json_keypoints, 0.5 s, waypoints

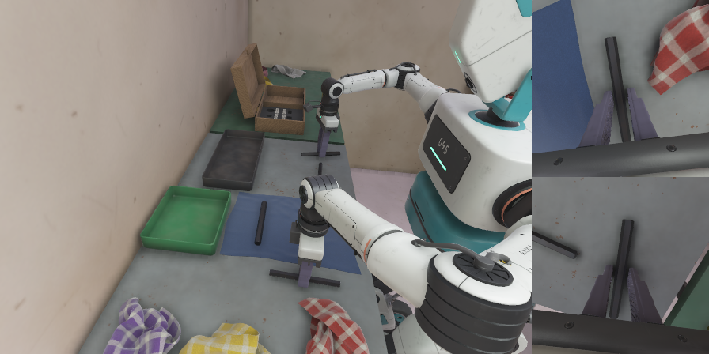R 365 -425 16, 0 0 -100, 24 -97 0, 24. L 422 173 16, 0 0 -100, 4 100 0, 23. Base. Camera 484 626 624, 7 -81 -58, -99 -12 4
{"right": {"points": [364.6, -425.0, 135.9, 359.3, -403.1, 16.0, 369.9, -446.1, 15.9]}, "left": {"points": [422.3, 172.5, 135.8, 422.9, 194.6, 15.9, 421.1, 151.6, 15.7]}, "base": [0.0, 0.0, 0.000]}

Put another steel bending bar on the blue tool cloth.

{"right": {"points": [364.5, -425.0, 135.9, 360.7, -409.0, 16.0, 368.5, -440.2, 15.9]}, "left": {"points": [422.3, 172.5, 135.8, 422.7, 188.6, 15.9, 421.4, 157.7, 15.8]}, "base": [0.0, 0.2, 0.000]}
